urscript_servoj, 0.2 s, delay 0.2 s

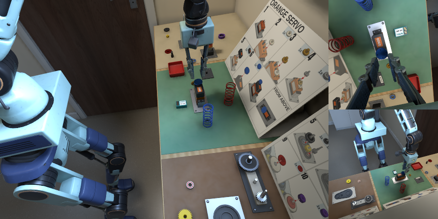R joints -10 41 0 89 0 50 -74, 574 92 123, 0 0 -100, -99 11 0, 26. Torso joints 400. Base. Camera 422 -460 589, 1 66 -75, 98 -17 -14
servoj([-0.1676, 0.7142, 0.0003, 1.5581, -0.0004, 0.8666, -1.2911])
rq_move(207)
set_torso([0.400])
set_base([0.000, 0.000, 0.0000])

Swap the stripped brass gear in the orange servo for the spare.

servoj([-0.2451, 0.7901, -0.0037, 1.5163, 0.0046, 0.8318, -1.2198])
set_base([0.000, 0.000, -0.0001])
